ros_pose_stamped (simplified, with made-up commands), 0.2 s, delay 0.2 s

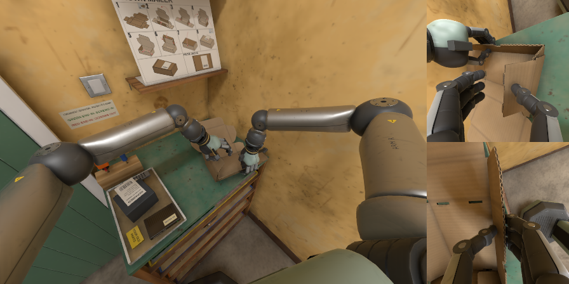R 538 -310 876, 8 2 -100, -98 -18 -8, 0, tips 0 -9 144, 23 7 146, 0 6 146, -23 6 146. L 579 -192 975, 10 -56 -82, -6 82 -56, 47, tips 0 33 145, 23 -31 146, 0 -31 146, -23 -31 147. Base. Head -16 41. Camera 136 -25 1466, 72 -21 -66, -28 -96 0
right_pose: {position: {x: 0.5378, y: -0.3104, z: 0.8756}, orientation: {x: -0.766, y: 0.641, z: -0.027, w: 0.033}}
right_gripper: {position: 0.0000}
right_thumb: {thumb_x: 0.0000, thumb_y: -0.0087, thumb_z: 0.1439}
right_index: {index_x: 0.0230, index_y: 0.0067, index_z: 0.1460}
right_middle: {middle_x: 0.0000, middle_y: 0.0065, middle_z: 0.1459}
right_ring: {ring_x: -0.0230, ring_y: 0.0062, ring_z: 0.1460}
left_pose: {position: {x: 0.5791, y: -0.1917, z: 0.9747}, orientation: {x: -0.043, y: 0.954, z: -0.294, w: 0.040}}
left_gripper: {position: 0.0469}
left_thumb: {thumb_x: 0.0000, thumb_y: 0.0333, thumb_z: 0.1452}
left_index: {index_x: 0.0230, index_y: -0.0312, index_z: 0.1463}
left_middle: {middle_x: 0.0000, middle_y: -0.0313, middle_z: 0.1463}
left_ring: {ring_x: -0.0230, ring_y: -0.0310, ring_z: 0.1467}
base: {forward: 0.0000, left: 0.0000, turn_left: 0.000}
head: {pan: -0.279, tilt: 0.714}

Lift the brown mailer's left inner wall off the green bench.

right_pose: {position: {x: 0.5378, y: -0.3115, z: 0.8732}, orientation: {x: -0.766, y: 0.641, z: -0.026, w: 0.031}}
right_gripper: {position: 0.0001}
right_thumb: {thumb_x: 0.0000, thumb_y: 0.0096, thumb_z: 0.1342}
right_index: {index_x: 0.0230, index_y: -0.0040, index_z: 0.1412}
right_middle: {middle_x: 0.0000, middle_y: -0.0039, middle_z: 0.1413}
right_ring: {ring_x: -0.0230, ring_y: -0.0035, ring_z: 0.1419}
left_pose: {position: {x: 0.5789, y: -0.1887, z: 0.9792}, orientation: {x: -0.043, y: 0.953, z: -0.296, w: 0.041}}
left_gripper: {position: 0.0446}
left_thumb: {thumb_x: 0.0000, thumb_y: 0.0304, thumb_z: 0.1443}
left_index: {index_x: 0.0230, index_y: -0.0312, index_z: 0.1462}
left_middle: {middle_x: 0.0000, middle_y: -0.0313, middle_z: 0.1462}
left_ring: {ring_x: -0.0230, ring_y: -0.0307, ring_z: 0.1466}
base: {forward: -0.0001, left: 0.0000, turn_left: 0.000}
